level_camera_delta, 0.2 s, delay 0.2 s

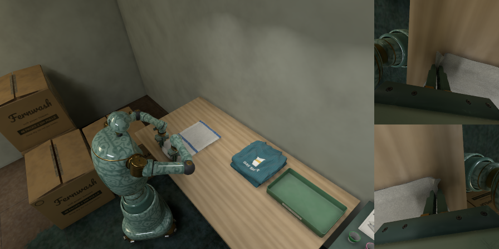R -303 1399 1134, -22 96 -16, -78 -27 -56, 5. L -424 1397 1303, -22 96 -15, 78 27 56, 5. Base. Camera 1428, -10 67 74, 99 14 0

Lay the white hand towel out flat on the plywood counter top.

R493508495496500504499 L494508495497500505499 B500500500
